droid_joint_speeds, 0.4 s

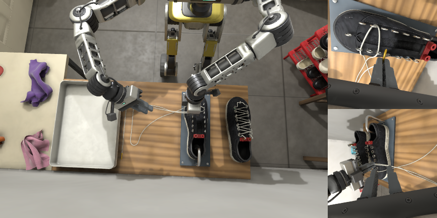R joints 94 55 -82 80 -54 68 14, 548 -206 1078, 24 71 -67, 24 -71 -66, 20. L joints 119 -3 -127 74 -64 60 155, 529 -29 974, 27 1 -96, 96 1 27, 3. Torso joints 386. Base. Camera 687 -129 1866, -18 -2 -98, -5 100 -1

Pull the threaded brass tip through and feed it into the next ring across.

[0.00, 0.00, 0.00, 0.00, 0.00, 0.00, 0.00, 0.82, -0.07, 0.11, -0.07, 0.02, -0.06, -0.08, -0.08, 1.00, 0.000, 0.000, 0.000, 0.000]
